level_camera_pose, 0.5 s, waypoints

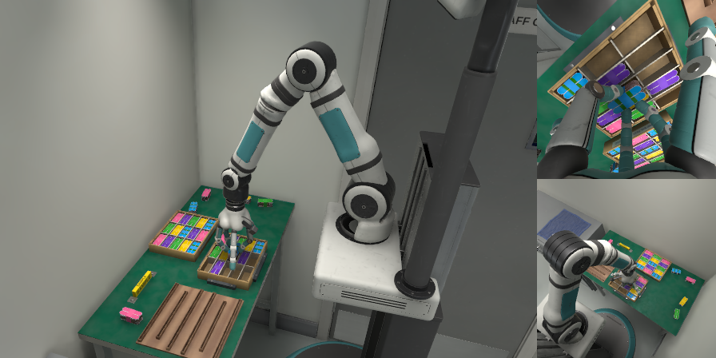R -74 857 1014, -2 100 -7, -96 0 28, 28, tips 0 -21 147, 108 -35 134, 13 18 147, -13 18 147, -107 -35 134. Base. Camera 917, 2 51 86, 100 -4 0
R482714504498600493404500528028t500500500i500500500m500500500r500500500l500500500 B500500500

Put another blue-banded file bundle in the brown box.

R482714504498600493404500528024t500502499m499498499r501498500
